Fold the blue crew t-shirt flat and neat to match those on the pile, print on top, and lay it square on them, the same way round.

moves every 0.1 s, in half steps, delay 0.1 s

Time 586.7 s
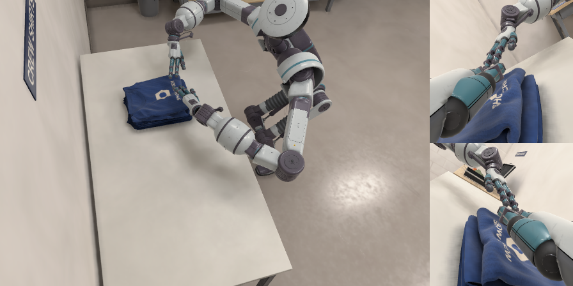C555 R471854621499593462497462407035t572628592i538677620m506689626e529823760 L491855551479593532553538424035t572372592i538323620m506311626e606823450

R502532490494494500500e500512498 L496532510504506504500
R502528492494496500500 L496528508504506504500
R502526494496496500500 L496526506
R500516496 L496514504502502502500
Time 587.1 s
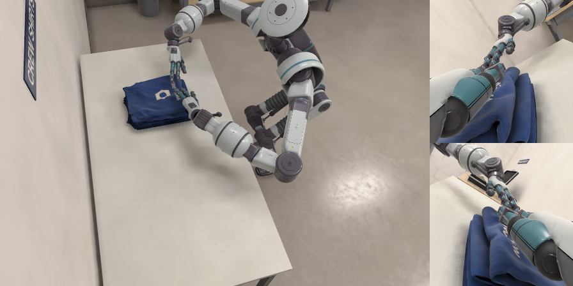C555 R471861619501591458501458409035t572628592i538677620m506689626e529827759 L490862553478591535548542423035t572372592i538323620m506311626e606828451

hold
hold
L502500500
hold
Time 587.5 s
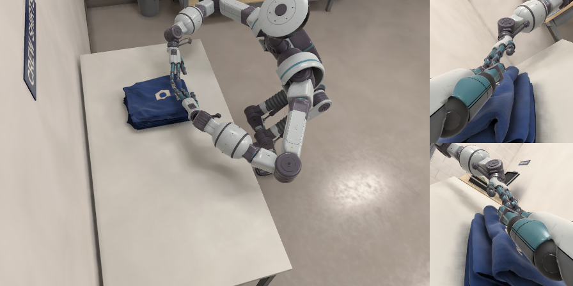C555 R471862618501591458502458409035t572628592i538677620m506689626e528828758 L490863554478591536547542423035t572372592i538323620m506311626e606829452

hold
R500504500 L500504500
R500508500 L500508500
R500512500 L500512500
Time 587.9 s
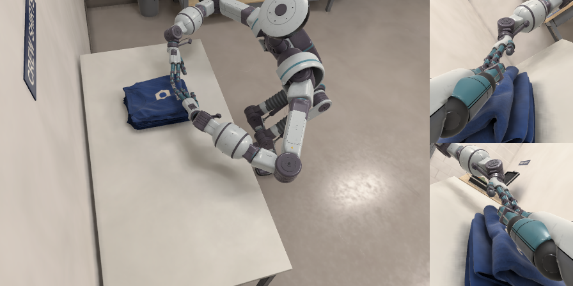C555 R471862618501591458502458409035t572628592i538677620m506689626e528828758 L490863554478591536547542423035t572372592i538323620m506311626e606830451

R500514500 L500512500
R500514500 L500514500
R500514500 L500516500
R500516500 L500518500e496500502
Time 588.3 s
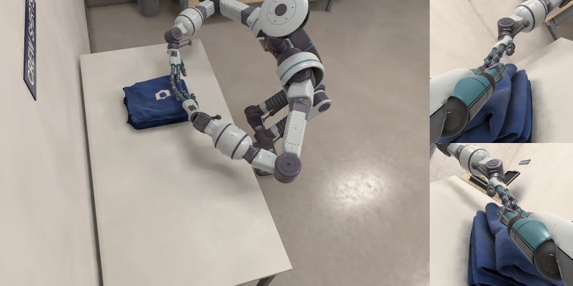C555 R471865618501591458502458409035t572628592i538677620m506689626e529829758 L490866554478591536547542423035t572372592i538323620m506311626e606831452

R500518500 L498518500
R500518500 L500518498
R500518500 L500518500
R500518500 L500516500
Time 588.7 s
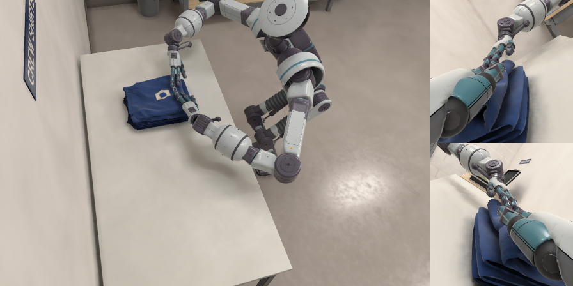C555 R471869618501591458502458409035t572628592i538677620m506689626e529830758 L490870554478591536547542423035t572372592i538323620m506311626e606831452

R500516500 L500516500
R500514500 L500516500
R500514500 L500514500
R500512500 L500512500
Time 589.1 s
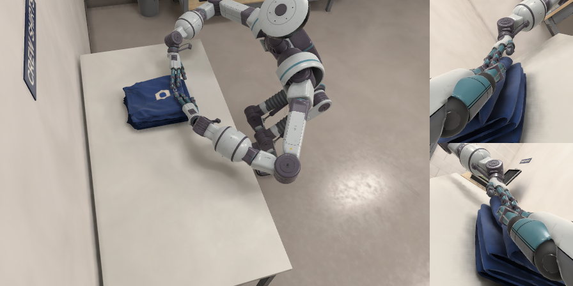C555 R471872618501591458502458409035t572628592i538677620m506689626e529832758 L490873554478591536547542423035t572372592i538323620m506311626e606833452

R500510500 L500510500
L500506500
hold
R500500500
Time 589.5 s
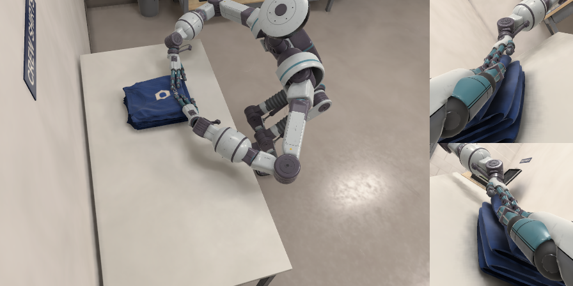C555 R471874618501591458502458409035t572628592i538677620m506689626e529832758 L490875554478591536547542423035t572372592i538323620m506310626e606834452

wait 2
R500502500 L500504500
R500506500 L500506500
R500508500 L500506500
R500506500 L500506500
R500506500 L500506500
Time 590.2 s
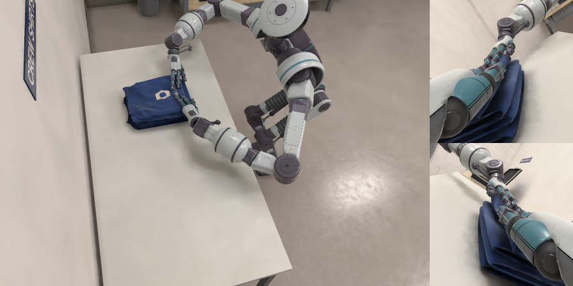C555 R471875618501591458502458409035t572628592i538677620m506689626e529833757 L490876554478591536547542423035t572372592i538323620m506310626e607834453

R500506500 L500506500
L500504500
hold
hold
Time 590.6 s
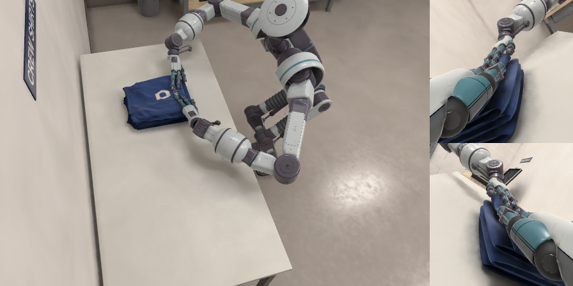C555 R471876618501591458502458409035t572628592i538677620m506689626e530833757 L490877554478591536547543423036t572372592i538323620m506310625e607835453

hold
R500502500 L500504500
R500504500
R500506500 L498506500
Lm500501501
R500504500 L500504500
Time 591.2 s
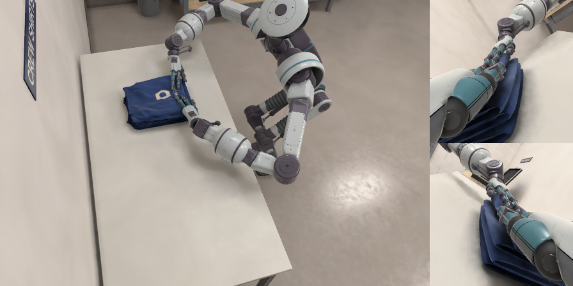C555 R471876618501591458502458409036t572628592i538678619m506690626e530834757 L490878554478590536547543423036t572372592i538323620m506310625e607835453

Ri499500500e498494500 Lm500501502
hold
Ri500499500 Lm500502502
Ri500499500
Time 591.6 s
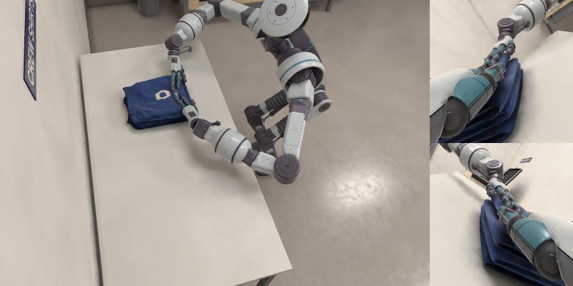C555 R471877618501591458502458409036t572628592i537678619m506690625e529833757 L490878554477590536547543423036t572372592i538323620m506310625e607835453

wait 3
Ri500499501
Lm500502502
hold
Ri501500501
Li500500499
hold
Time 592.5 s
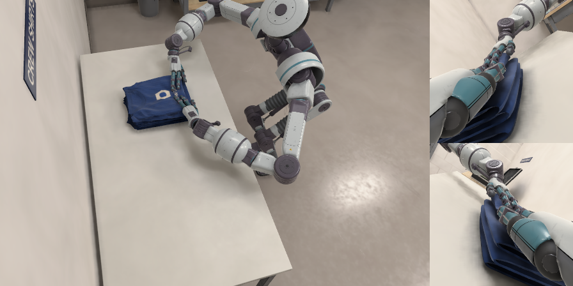C555 R471877618501591458502458409036t572628592i537677619m506690625e529833757 L490878554478590536547543423035t572372592i538323620m506311626e607835453

R500496500 L500496500
R500490500i500499501 L500492500m501501501
R500486500 L500486500i500500501
R500484500 L500484500m500500501
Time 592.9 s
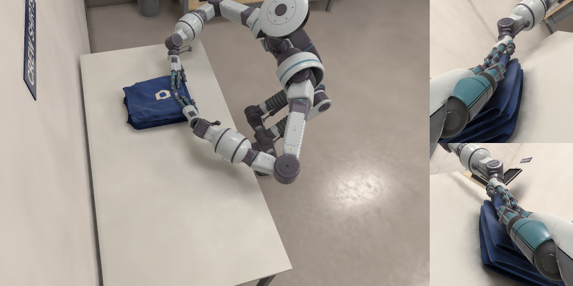C555 R471876618501591458502458409035t572628592i538677620m506690626e529833758 L490877554478591536547542423035t572372592i538323619m506311626e607835453

R500482500i500501499 L500482500
R500482500 L500482500m500499499e498484496
R500480500 L500480500
R500478500 L500476500
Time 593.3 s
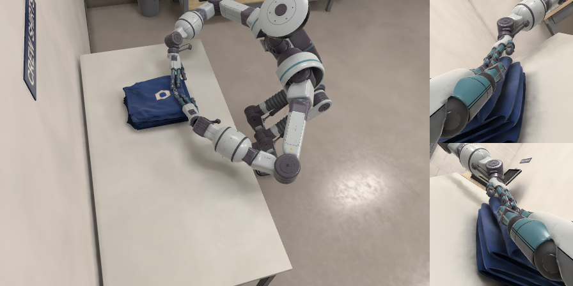C555 R471872618501591458502458409035t572628592i538677619m506689626e529831758 L490873554478591536547542423035t572372592i538323620m507311627e606833452

R500478500 L500478500
R500478500 L500478500
R500478500 L500478500
R500480500 L500478500
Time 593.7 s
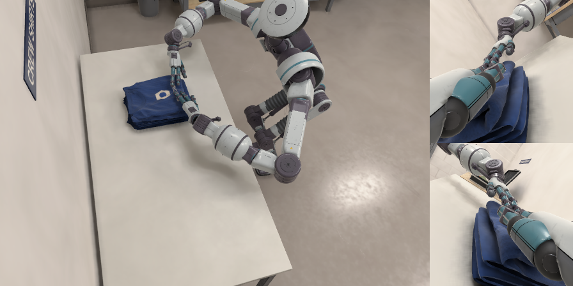C555 R471868618501591458502458409036t572628592i538678619m506689626e529830758 L490869554478591536547542423035t572372592i538323620m507310626e606831452

R500482500 L500482500
R500484498 L500484500
R500484498 L500486500
R500488500e496490498 L500486500
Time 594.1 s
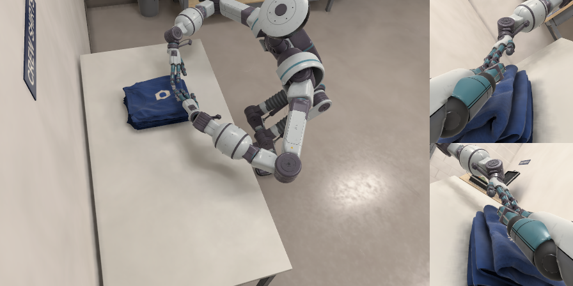C555 R471864618501591458502458409036t572628592i538678619m506689626e529829758 L490865554478591536547542423035t572372592i538323620m507310626e606830452

R500492500
hold
R500500500
hold
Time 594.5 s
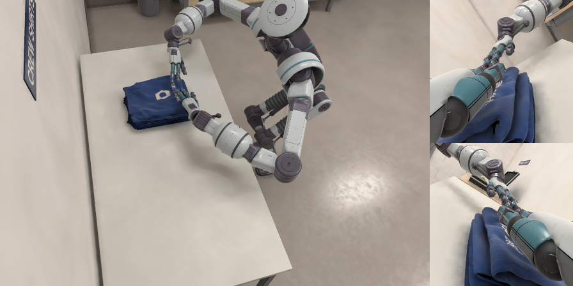C555 R471862618501591458502458409036t572628592i538678619m506689626e528828758 L490863554478591536547542423035t572372592i538323620m507310626e606829451

hold
R500500500500498500500 L500500500500502500500
R500502498500496500500 L498502500500504500500
R498504498498494500500 L498504500500504500500
R498506498498494500500 L498506500500504500500
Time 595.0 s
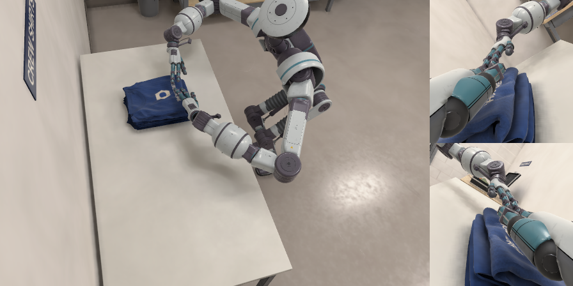C555 R471862618501591458503458409036t572628592i538678619m506689626e528828758 L490863554478591536546542422035t572372592i538323620m507310626e605830452

R498508498500494500500 L498506500500506500500
R500508498500494500500 L498508502502506500500
R498510498500494500500 L498510502502508500500
R498512498500494500500 L498512500500508500500
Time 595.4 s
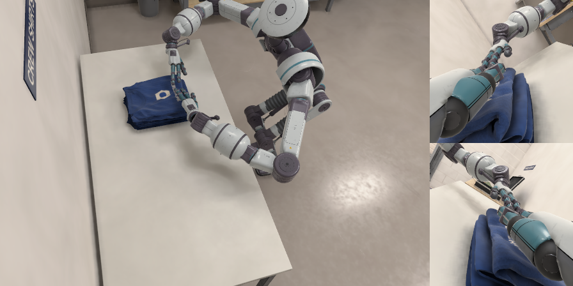C555 R471863617503590457508457410036t572628592i538678619m506689626e527830756 L490865554480590538543543421035t572372592i538323620m507310626e604831452

R498512498500494500500 L496512500500508500500
R500514498498492500500 L496514500500506500500
R500516498498492498500 L498516500502508500500
R498516500500492498500 L498516500502508500500
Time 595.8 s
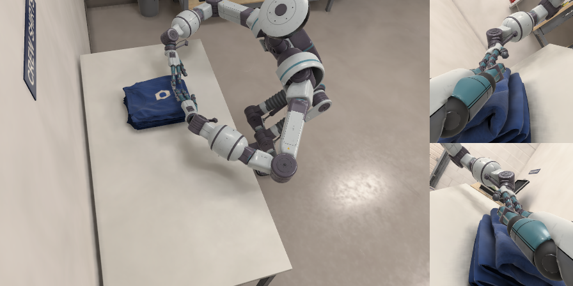C555 R471866617505590457512456411036t572628592i538678619m506689626e526832755 L489867554482590539538543418035t572372592i538323620m507310626e602834453

R498516500500494500500 L498518500500506500500e494504502
R500516500500494500500 L500518500500504500500
R500518500 L500518500
R500518500 L500518500
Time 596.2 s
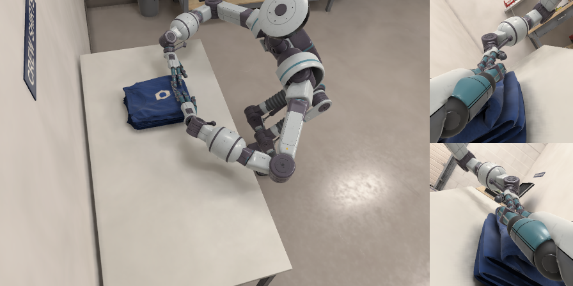C555 R471870617508590457516456412035t572628592i538678619m506689626e525835753 L489871554483590541535544417035t572372592i538323620m507310626e601836454

R500520500 L500520500
R500522500 L500522500
R500520500e500500500 L500520500
R500518500 L500518500
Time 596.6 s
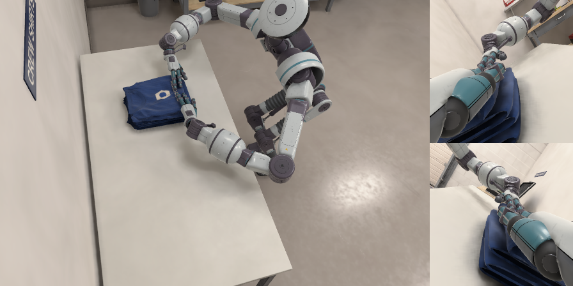C555 R471874617508590457516456412035t572628592i538678619m506689626e525837752 L489875554483590541535544417035t572372592i538323620m507310626e601838455

R498516500 L500516500
R500516500 L500516500
R500510500 L500510500
R500504500 Lm499501501
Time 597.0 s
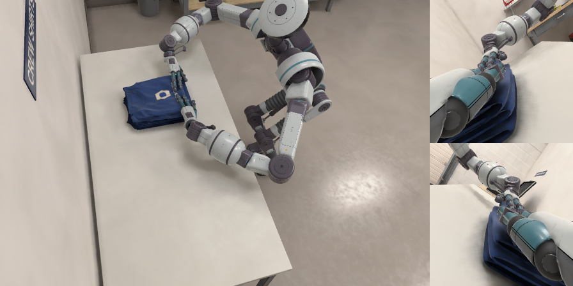C555 R471877617508590457516456412036t572628592i538678619m506689626e525837752 L489879554483590541535544417036t572372592i538323620m507310625e602839455

hold
hold
R500502500 L500504500
R500504500i499499501
L500504500m500501502
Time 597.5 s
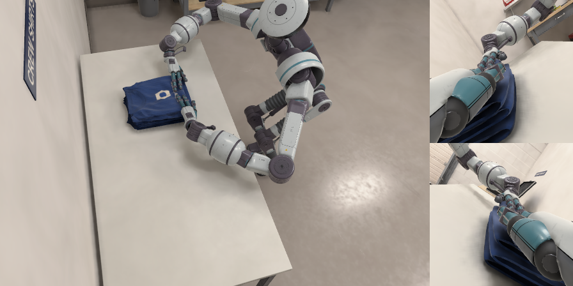C555 R471878617508590457516456412036t572628592i538678619m506690626e525837752 L489879554483590541535544417036t572372592i538323620m506310625e602840455

R498504500 L498504500
Lm500502503
R500504500 Lm500503503
Lm500502501
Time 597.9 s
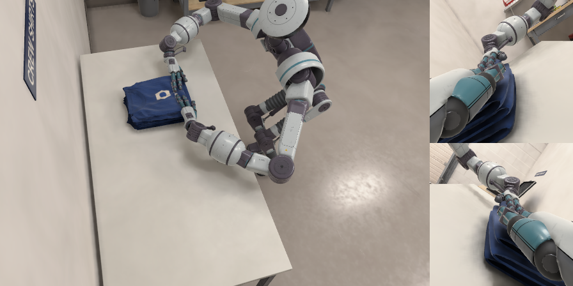C555 R470878617508590457516456412035t572628592i537677620m506690625e525838752 L489879554483590541535544417036t572372592i538323620m506309625e602840456

Lm500502502
Ri501500500 Li500500499m499502502
L500502500
Lm499503503
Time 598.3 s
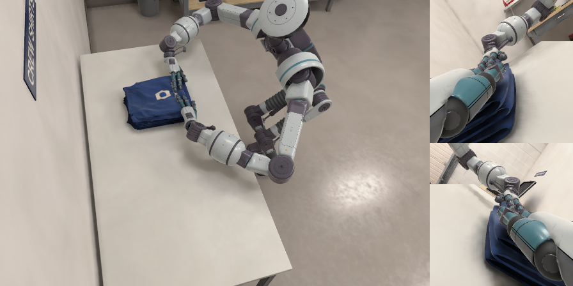C555 R471878617508590457516456412036t572628592i537677619m506690625e525838752 L489879554483590541535544417036t572372592i538323619m506310625e602840456

Lm500503503
Li500500501
Rm500499502
hold
hold
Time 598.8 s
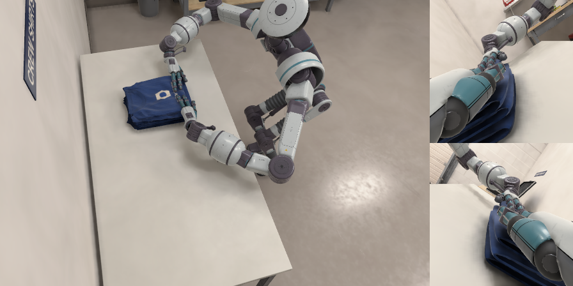C555 R471878617508590457516456412036t572628592i538677619m506691625e525838752 L489879555483590541535544417036t572372592i538322619m506310625e602840456

Ri500499501
Rm500499501 Lm500502503
R500496500 L500496500
R500484500 L500484500m500503504
R500472500m499498501 L500472500
R500464500 L500466500e496478494
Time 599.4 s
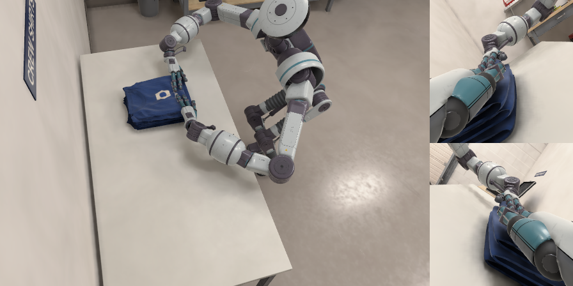C555 R471877617508590457516456412035t572628592i538677620m506690626e525837752 L489878554483590541535544417035t572372592i538323620m506311627e602840455

R500462500i500501500m500501499 L500464500m500499499
R500462500 L500462500m500498498
R500462500 L500460498m500498497
R500460500502502500500e496478504 L500460498498498500500
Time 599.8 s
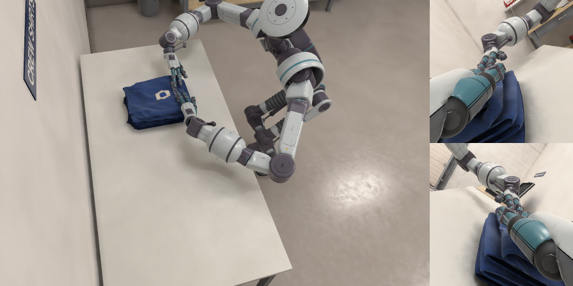C555 R471869617508590457516456412036t572628592i538678619m506690626e525835753 L489870555483590541535544417035t572372592i538323620m506312627e601836454

R500462500504504500500e496474506 L500462500496496498500
R500462500504508500500 L502462500496494496500
R500462502504510500500 L502462498496492496500
R500460506506510500500 L504460496496490496500
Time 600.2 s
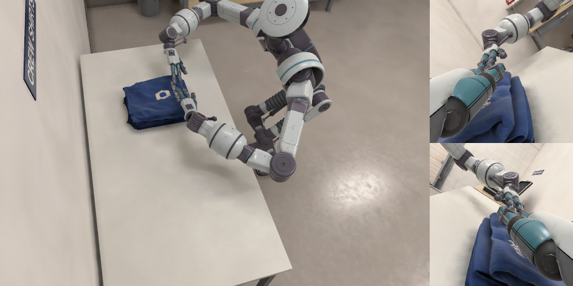C555 R470861617507591459513458410036t572628592i538678620m506690626e524830754 L489862554483591538537542417035t572372592i538323620m506311626e600832453

R500462508506510500500 L506460494494490496500
R500462508506510502500 L506462492494490496500e506464492
R500462510506510502500 L506462490494488496500
R501460512508510500500 L508462490494488496500
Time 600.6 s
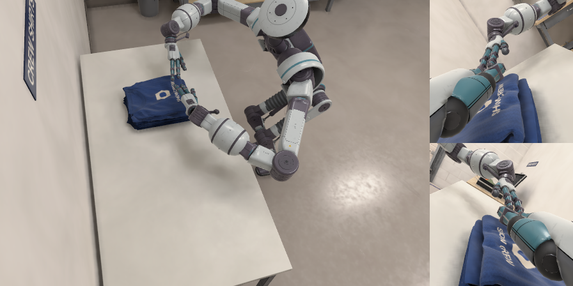C555 R470853619504593462506462408036t572628592i538678620m506690626e525826756 L490854553483593533545537419035t572372592i538323620m506311626e601825452

R501462514508510500500 L509462488494490496500
R499462514506512500500 L509462488494490496500
R499464516506512500500 L509462486494488496500
R501462516508512500500e504470508 L509462486494488496500
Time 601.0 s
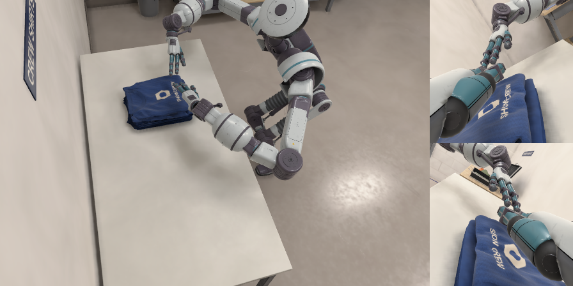C555 R470845622501594467499467406036t572628592i538678620m506690626e526821758 L492846550483595528552532421035t572372592i538323620m506311626e603819450

R501464516508512500500 L509464486494488496500
R501464514508512502500 L509464488494488496500
R501464514508512500500 L507464488494488496500
R501464512508512500500 L507464488494488496500e504470498
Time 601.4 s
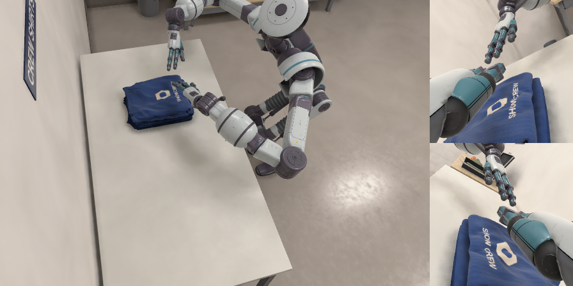C555 R470838625498596473490473404036t572628592i538678620m506690626e527815760 L493839547484596522560527425035t572372592i538323620m506311626e606814449

R500464510508512500500 L508464490494488494500
R502466508508512500500 L508464492492486494500
R502466506508514500500 L506466494494486492500
R502466506510516496500 L506466496496484490500
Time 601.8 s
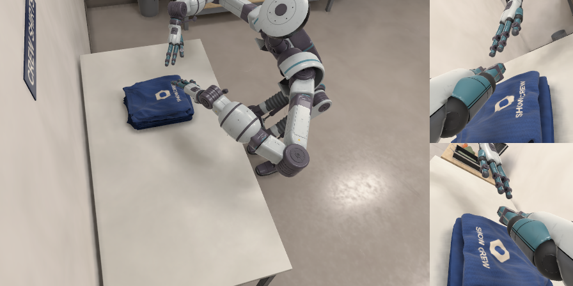C555 R470830628497598478481478404036t572628592i538678620m506690626e527812760 L495831544486598516568521430035t572372592i538323620m506311625e606809449

R502466504510518494500 L506468496496482490500
R502468502510518494500 L504468496496480490500
R502470502508518494500 L504468496497480488500
R502470502508518492500 L506468496497482488500
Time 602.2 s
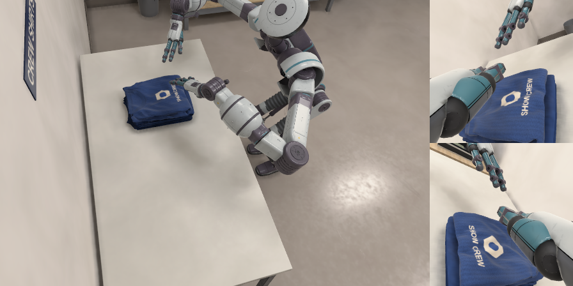C555 R471823629498599485469485406036t572628592i538678620m506690626e525809759 L496824543491599511578514439035t572372592i538323620m506311625e604804449

R502470504510518492500e488476491 L506470496496482490500
R504472504510518494500 L504470498496482490500
R504472502510518494500 L504470498498482490500
R504474502508518494500 L504472498498484490500
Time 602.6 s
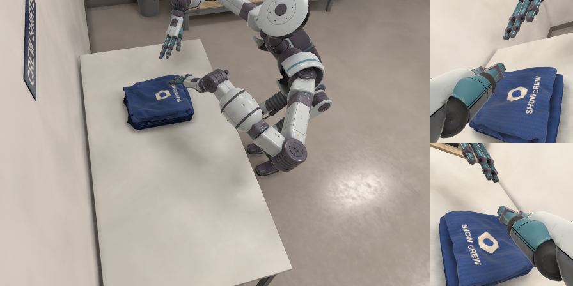C555 R471817630502600491456493411036t572628592i538678620m506690626e523804757 L497818542497600508586507450035t572372592i538323620m506311625e601800450

R500474502508516494500 L504474496496484490500e486472505
R502476502508516494500 L504476498496484490500
R502476502508516494500 L504476498498484490500
R502478502508516496500 L504478498498484490500
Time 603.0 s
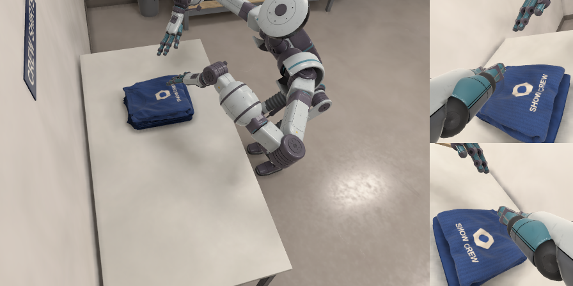C555 R472812631507600496444501417036t572628592i538678620m506690626e519801754 L499812541504600506592499461035t572372592i538323620m506311625e597795451

R502480500508514496500 L504478498498486492500
R502482500508514494500 L504480500498486492500
R502482500508514494500 L502482500498486492500
R504484502506512496500 L502482500498488492500
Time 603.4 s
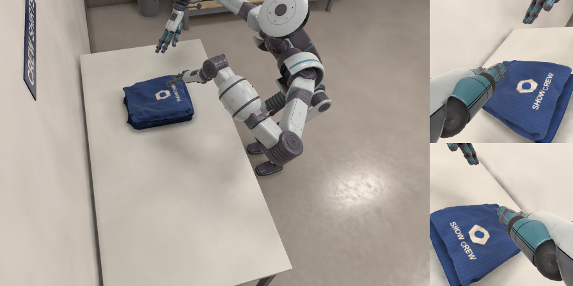C555 R473808631511599500436507424036t572628592i538678620m506690626e516798750 L500807541509599506595493471035t572372592i538323620m506311625e594791452

R504484502506512496500 L502484500498488492500
R502486500506512496500 L502484500496490494500
R502488500506510496500 L502486500496490494500
R502488500506508496500 L502488500498490494500
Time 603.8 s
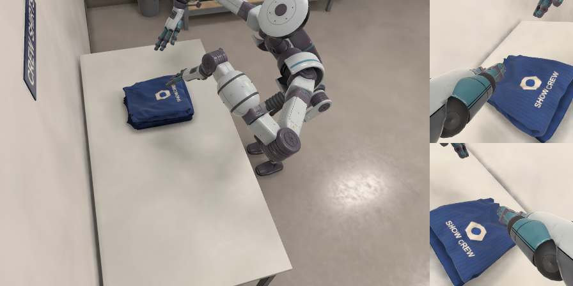C555 R474804631514599503429513431036t572628592i538678620m506690626e514796748 L500804541514599505597487480035t572372592i538323620m506311625e591788454

R500490500504506498500 L502492500500492496500
R500496500
R500500500500502500500 L500498500
hold
